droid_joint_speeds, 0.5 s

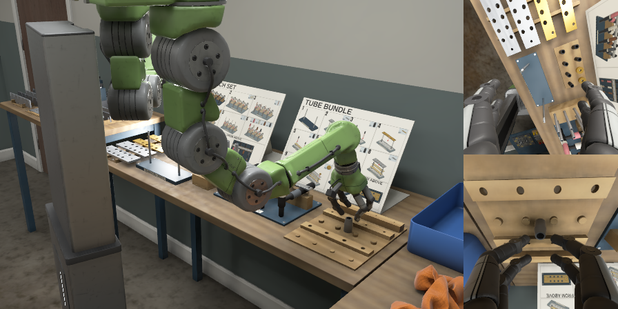R joints -7 1 33 73 150 105 47, 589 -123 917, 33 10 -94, -29 96 0, 33, tips 19 -25 147, 18 24 146, -18 24 146, -18 -24 147. L joints 61 -4 78 44 107 163 -139, 301 588 1069, 0 0 -100, 100 -9 0, 126, tips 18 74 147, 18 -74 147, -18 -74 147, -18 74 147. Torso joints 804. Base. Camera -263 -995 1529, 44 82 -35, 88 -48 0

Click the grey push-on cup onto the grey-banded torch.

[0.00, 0.03, -0.09, -0.05, 0.07, -0.15, 0.06, 0.74, 0.000, 0.000, 0.000, 0.000, 0.000, 0.000, 0.000, 0.000, 0.000, 0.000, 0.000, 0.000, 0.00, 0.00, 0.00, 0.00, 0.00, 0.00, 0.00, 0.00, 0.000, 0.000, 0.000, 0.000, 0.000, 0.000, 0.000, 0.000, 0.000, 0.000, 0.000, 0.000, 0.000, 0.000, 0.000, 0.000]
